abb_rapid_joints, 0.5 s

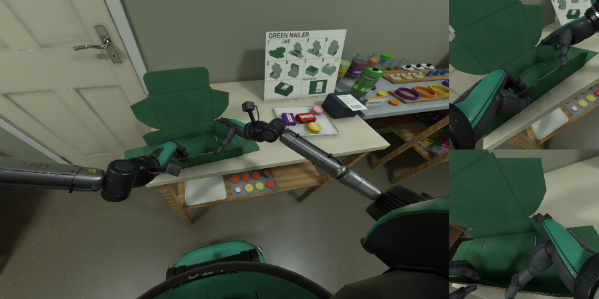R joints 28 45 -36 110 56 -40 65, 513 -62 54, -2 83 -56, 98 -9 -16, 96, tips 17 -37 106, 21 130 107, 4 130 108, -12 131 105, -31 125 83. L joints -63 135 40 134 7 -48 130, 423 54 49, 13 -34 -93, -97 15 -19, 1, tips 17 -43 123, 21 -61 124, 4 -57 124, -12 -54 120, -27 -57 108. Torso joints 232. Base. Head -11 45. Camera 137 -16 476, 59 -14 -79, -19 -98 3
T_ROB_R: MoveAbsJ [27.6,44.9,-36.4,110.0,56.4,-40.2,65.3], vmax, fine, tool0;
T_ROB_R: g_MoveTo 96.0;
T_ROB_R: Set_thumb [17.1,-37.0,105.6];
T_ROB_R: Set_index [20.7,129.6,107.1];
T_ROB_R: Set_middle [3.8,130.0,108.4];
T_ROB_R: Set_ring [-12.1,131.4,104.6];
T_ROB_R: Set_little [-30.6,125.0,83.4];
T_ROB_L: MoveAbsJ [-62.5,135.5,39.6,134.3,6.7,-47.9,129.8], vmax, fine, tool0;
T_ROB_L: g_MoveTo 1.2;
T_ROB_L: Set_thumb [16.7,-42.9,123.2];
T_ROB_L: Set_index [21.4,-61.3,124.3];
T_ROB_L: Set_middle [3.9,-56.8,124.2];
T_ROB_L: Set_ring [-12.3,-54.5,119.6];
T_ROB_L: Set_little [-27.3,-56.9,108.4];
Set_torso [232.5];
Set_base [0.0,0.0,0.0];
Set_head [-11.1,44.9];

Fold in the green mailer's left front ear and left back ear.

T_ROB_R: MoveAbsJ [27.0,44.7,-36.6,109.6,55.7,-38.8,64.4], vmax, fine, tool0;
T_ROB_R: Set_thumb [3.8,-32.9,107.7];
T_ROB_R: Set_index [20.5,128.2,108.0];
T_ROB_R: Set_middle [3.8,129.8,108.5];
T_ROB_R: Set_ring [-12.1,130.1,103.6];
T_ROB_R: Set_little [-30.4,125.1,83.5];
T_ROB_L: MoveAbsJ [-58.9,134.7,39.5,135.9,10.3,-47.1,128.2], vmax, fine, tool0;
T_ROB_L: g_MoveTo 26.1;
T_ROB_L: Set_thumb [15.4,-25.3,124.2];
T_ROB_L: Set_index [21.5,-73.0,125.6];
T_ROB_L: Set_middle [3.9,-68.2,125.4];
T_ROB_L: Set_ring [-12.4,-68.9,121.4];
T_ROB_L: Set_little [-27.2,-71.2,108.7];
Set_base [-0.1,0.0,0.0];
